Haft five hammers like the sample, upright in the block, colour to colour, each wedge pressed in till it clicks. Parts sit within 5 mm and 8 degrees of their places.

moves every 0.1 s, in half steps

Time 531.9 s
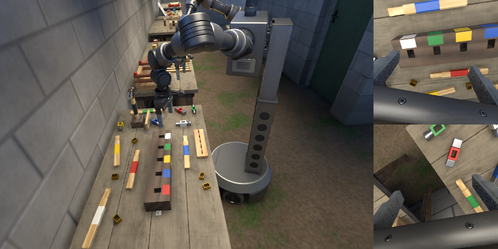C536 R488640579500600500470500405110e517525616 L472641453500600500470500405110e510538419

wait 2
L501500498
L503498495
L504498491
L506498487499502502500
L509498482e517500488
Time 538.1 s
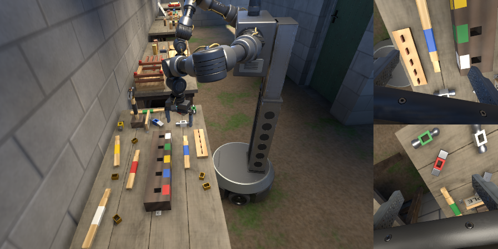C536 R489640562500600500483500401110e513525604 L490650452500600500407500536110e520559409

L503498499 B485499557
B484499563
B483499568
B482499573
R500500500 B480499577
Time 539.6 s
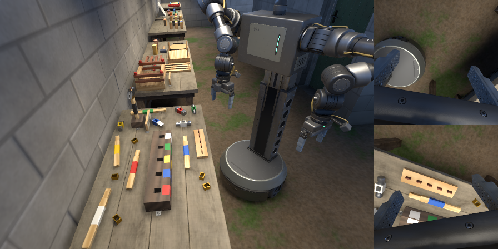C536 R545640480500600500562500422110e530525526 L628650407500600500411500454110e680559400

B486499556
B488499549
R499500502 L497500501 B490499541
B491499535
B493499526
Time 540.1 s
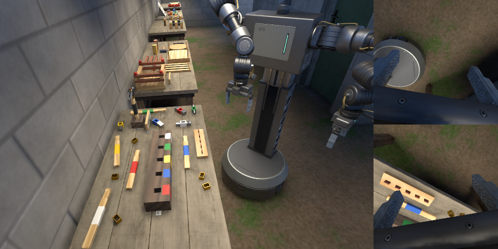C536 R563640471500600500574500433110e541525513 L657650413500600500420500440110e711559416

L497498501 B496499517
R496500503 L496498500 B498499508
B503499502
B511499499
B521499498
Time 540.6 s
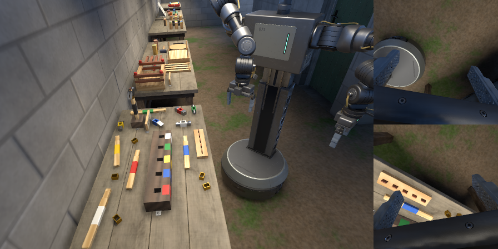C536 R564639470500600500575500434110e541525510 L658649413500600499421500439110e713559417

B531500499
B541500500
B549500497
R497502496 B556500494
B561500493
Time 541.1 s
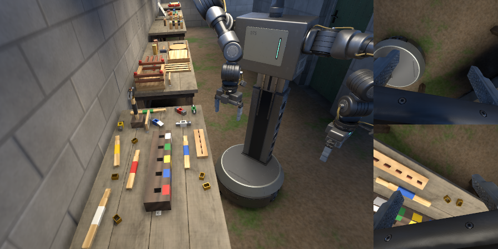C536 R543640451500600500574500432110e525525494 L636650392500600500419500441110e695559398

B565500492
B566500491
B567500491
B565499490
B562499490
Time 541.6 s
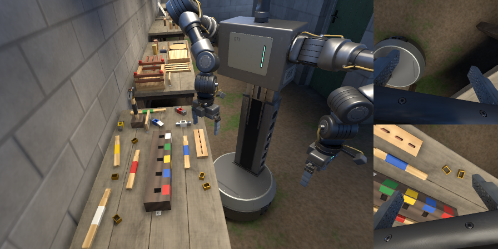C536 R515640428500600500571500430110e499525472 L606650365500600500417500444110e665559369

B556500492
B550500495
B542500493
B533500494
L503498504 B523500496
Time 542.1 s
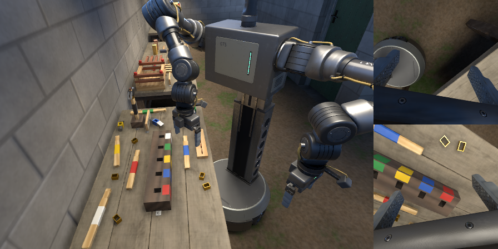C536 R497640413500600500570500428110e479525456 L587650349500600500416500446110e643559349

B513500498
hold
hold
hold
hold
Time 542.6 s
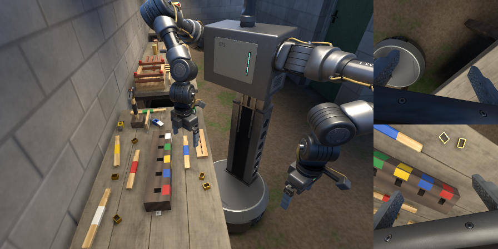C536 R495639412500600500570500428110e477525454 L585650347500600500416500446110e640559347

hold
hold
hold
hold
R500506504500506500460
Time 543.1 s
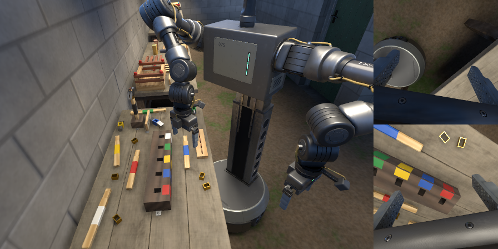C536 R495640412500600500569500428110e477525454 L584650347500600500416500446110e640559346

R498514508499514497460e476518504
R497524516499524497460e456532508
R495532524498532495460
R495536529498538495465
R497536530498540495500e454538511 L498500504500500500460
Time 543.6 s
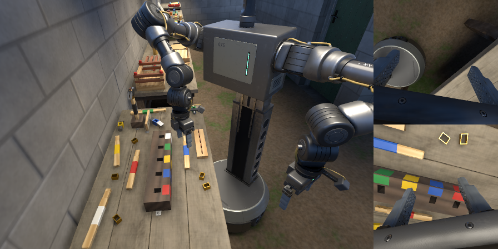C536 R494647417503600498548497412062e468533456 L584650347500600500416500446110e640559346

R498536532498540495500e454542513 L493506510500502500460
R496536531498540495500 L481514520500506500460
R496536531496540494500 L460526536500512500460
R495536533496540494500 L442534554500518500462
R495534533498540495500e456548521 L432540567500524500500
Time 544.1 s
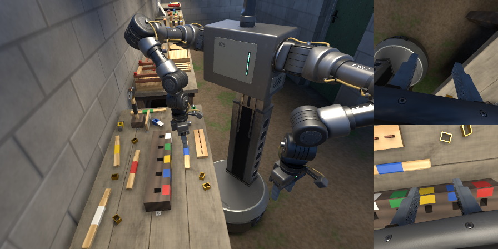C536 R493655424507600495517493402054e457542460 L577655354500600500412500453056e630560343

R495534533498540495500e458554522 L428542569500526500500
R497534534498540495500e463548522 L425542570500526500500
R498534532498540495500 L425542570502524501500
R499534533498540495500e469546523 L425542572502526501500e374528498
R499532535498540495500e464558529 L428542569499526502500e377530511
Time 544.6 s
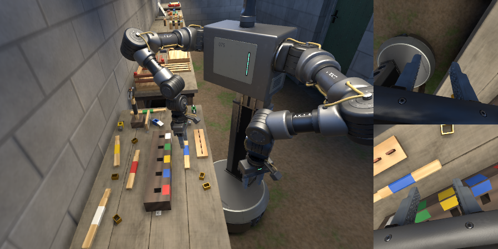C536 R493665434509599490477492403054e447555465 L556667374500600500403500477047e599566340

R499532535498540495500e465556530 L425542570499526502500e378534518
R498532537498540495500 L425542570500526500500
R499532535497540496500 L425544570502526501500
R499530535497540496500 L429544568502526501500
R500532536498540495500 L426544569499526502500
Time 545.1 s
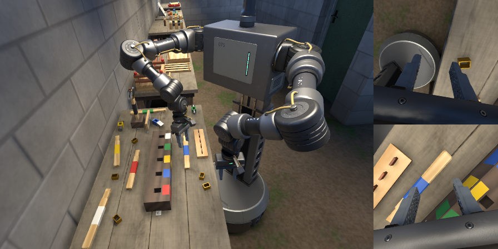C536 R492673443508598484444492418054e440567472 L537678392500600500400500500047e569576348

R500530536498540495500e477552533 L426544569499526502500e402538555
R499530538498540495500e474562540 L425546570500526500500
R498530537496540494500e482558540 L426546569500524500500
R499530538496540494500 L429548563500524500500
R502530537498540495500 L438546554499522502500
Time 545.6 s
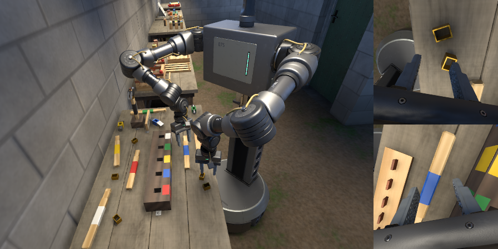C536 R492681451507598480420494440054e435581481 L520689408501600500402501520047e546587364

R502530537498540495500 L455536538501518503500
R502530537498540495500e493552537 L471524524502512501500
R502530537498540495500e491558545 L487512509
R502530537498540495500e494556544 L496504503
R502530537498540495500e497546538 L500500500499500502500
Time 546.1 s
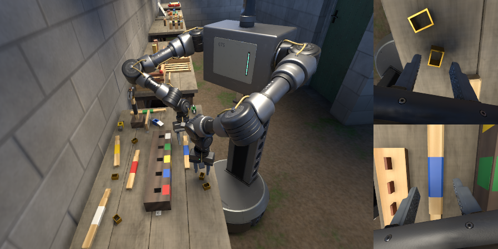C536 R492689462504597476403498477054e433594491 L513695414500600500404500529047e540591371

R502530532497538496500e499542533
R502526523499528497500
R501520516499518497500
R501510507498510499500
R501502503500504500500
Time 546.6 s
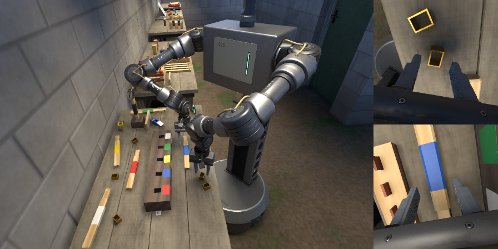C536 R493694466501597474400500496054e433602498 L513695413500600500404500529047e541591371

hold
hold
R500500500
R500504500
R498512499500498500500
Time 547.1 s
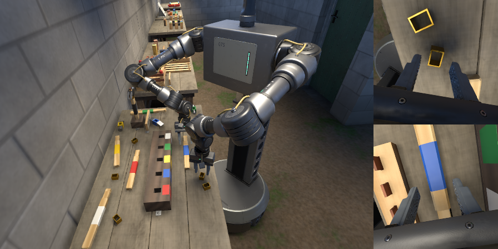C536 R493694466501597474400500496054e433602497 L513695413500600500404500529047e541591371

R498524499
R498536499
R500538500
R500532500
R500518500498500499460
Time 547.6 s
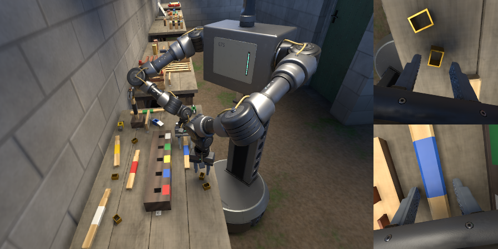C536 R493703466501597475400500495054e434608502 L513695413500600500404500529047e541591371

R500508500498500499460
R500504500500500500460
R500502500500500500460
R500500500500500500465
hold
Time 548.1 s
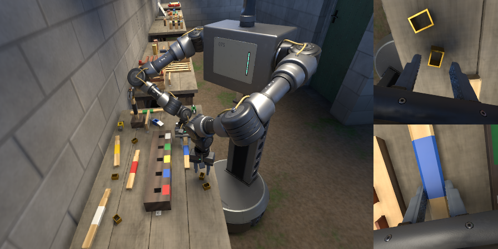C536 R492704466501597474400500495029e435609503 L513695413500600500404500529047e541591371

R501492498
R503482499
R505462498500504496500
R507438499502512487500
R510426498501518480500
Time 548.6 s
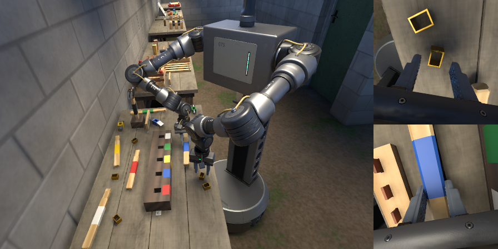C536 R494694466506597474400506500029e433604501 L513695413500600500404500529047e541591371

R511434496501524476500
R512446495502526472500e479460525
R508456493502528472500e476466535
R504460491501528471500e481470544
R503460490501530471500e482476551
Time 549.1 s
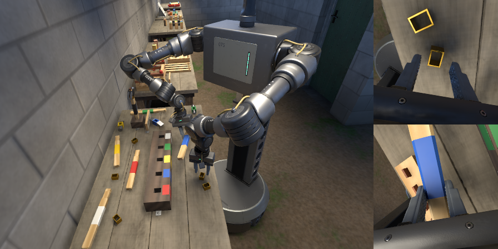C536 R495683464521594473406527522029e427594508 L513695413500600500404500529047e541591371

R501460489501528471500e485480553
R499462488501528471500e488484552
R498464486501528471500e489484550
R495464482501530471500
R494464481501528471500
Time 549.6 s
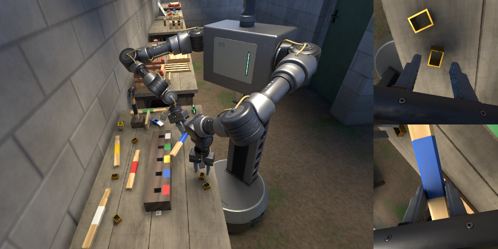C536 R495673461536587466425549545029e424589521 L513695413500600500404500529047e541591371

R492464480501528471500
R490464480501528471500
R490466480501528471500
R488468479501530471500
R487470476501530471500
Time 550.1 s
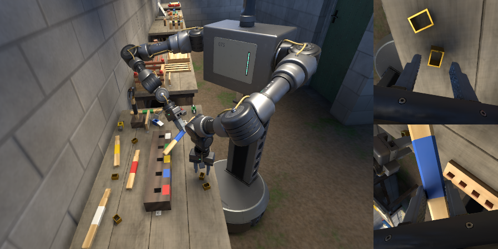C536 R492663455548575455457565563029e424587532 L513695413500600500404500529047e541591371

R485470475502528472500
R484470474502528472500
R485472472501528471500
R485474472501528471500
R483474472501528471500
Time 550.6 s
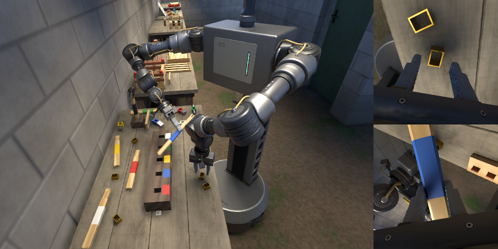C536 R488656448553563444492570571029e424588539 L513695413500600500404500529047e541591371

R480474472501530471500e505506518
R481476471501530471500e502502514
R481478471500528473500e503506512
R480478468500528473500e505514512
R479478470502528472500
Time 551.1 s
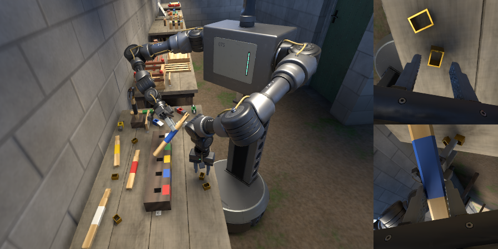C536 R483651441552551431525568569029e425590542 L513695413500600500404500529047e541591371

R479480470502528472500
R478480467501530471500
R478482467501530471500
R478482467501528471500
R478482467501528471500
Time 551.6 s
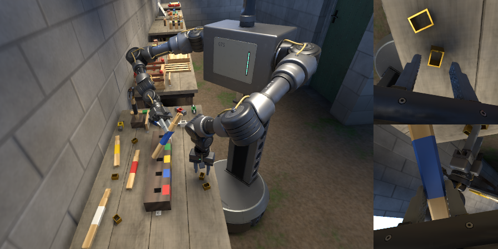C536 R477646433544540420558556560029e427594544 L513695413500600500404500529047e541591371

R478484467501528471500
R480486468502530472500
R479486465502530474500
R481486466501528471500
R479486465501528471500
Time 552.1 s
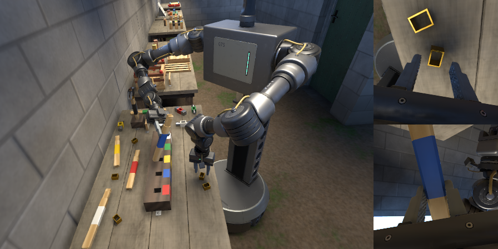C536 R471642423530530410585535540029e428600542 L513695413500600500404500529047e541591371

R478490467502530472500e504518482
R479490465501530471500e504518478
R481492466501528471500
R480492464501528471500
R479498461502526474500
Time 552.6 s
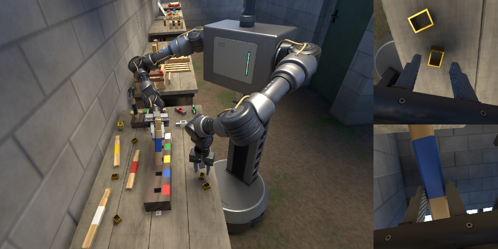C536 R466640414513526404598510516029e429605536 L513695413500600500404500529047e541591371

R479506456502524479500
R480514459501518485500
R485516468500510491500
R489512481
R495506493
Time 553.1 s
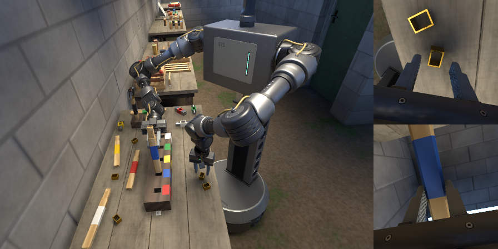C536 R462643406505526404600500506029e431610529 L513695413500600500404500529047e541591371

hold
hold
hold
R500504500 L500508500
R500512500500502500500 L500516500
R500520500 L502530501
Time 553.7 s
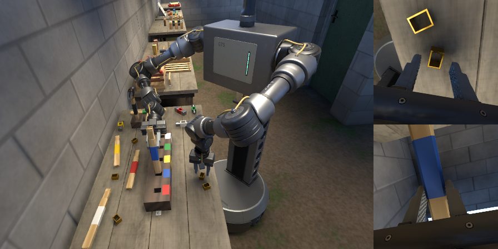C536 R461644406505526404600500506029e432611529 L513696413500600500404500529047e541593371

R501526503 L500538500
R501536503 L501534498
R502548501e512522495 L501524498500500500460
R500554500e513526491 L500514500500500500460
R500554500e516528494 L502506501500500500460
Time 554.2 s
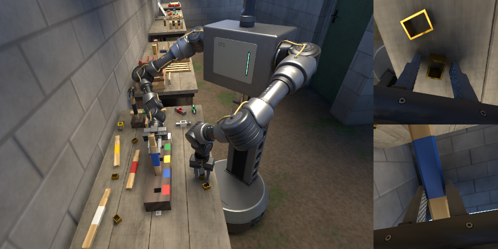C536 R461655406505526404600500505029e435616528 L513704413500600500404500529044e541598373

R500544500e515524496 L500500500500500500460
R500528500e511514496 L500500500500500500471
R501514503e504506497
R502504501500502500523 L502496501
R499500502 L500484500500502500500
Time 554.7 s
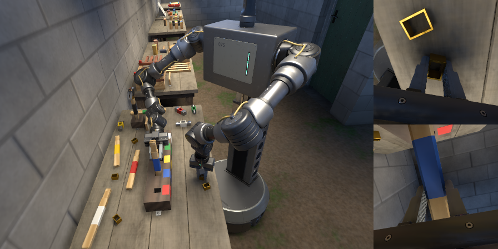C536 R461662406504526404600500504029e437620527 L513704413500600500404500529022e541598373

L497466496500506500500
L492436489500516500500e491442487
R501498503 L488410483500528500500
R501496512 L481396480500536500500
R499496524500498500504 L477394480501540498500
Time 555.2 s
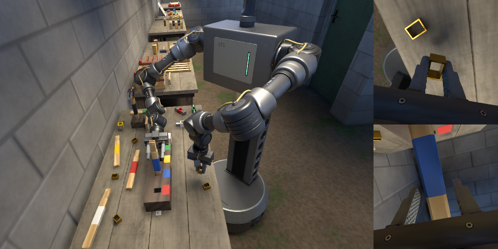C536 R461662407504526403600500504052e437620528 L510687410499600500411499546022e540583369

R497496547504496502500 L470392479501540498500
R494500571509494504500 L465396481500540500500
R492510590518490509500 L460400482498540499500e495408506
R489522599525486512500 L452400485500540500500e493410514
R487526605529482514500 L444404486500540500500e488420525
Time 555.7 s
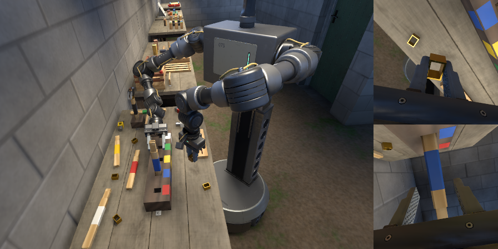C536 R460664425509537408599505511056e433611543 L501660406500600500433500574022e539560369

R486528607532480516500 L437408487500542500500e489424528
R484528606531480518500 L431414491500542500500
R483528607531480518500 L425418494500540500500
R482528609532480516500 L417426502500540500500
R484528610534480517500e499444544 L410438507500540500500
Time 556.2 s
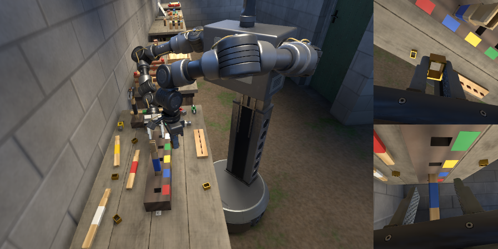C536 R456670450515560422595513528056e431595559 L485640404500600500461500592022e534543380

R482528609534480517500 L405454512499540502500
R482526609532480516500 L405470516499538502500
R479528610534480517500 L423490516499532502500
R479528610534480517500 L449504513499522502500
R479528610534480517500 L477508506499512502500
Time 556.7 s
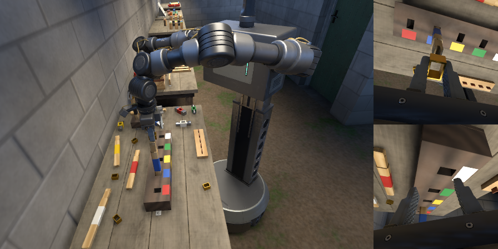C536 R451678482516584448585515550056e433585570 L462632408500600500493500600022e522543401

R480526608534480517500
R480528608534480517500
R478528609532480516500
R477530611534480517500
R477532611534482517500e504488511
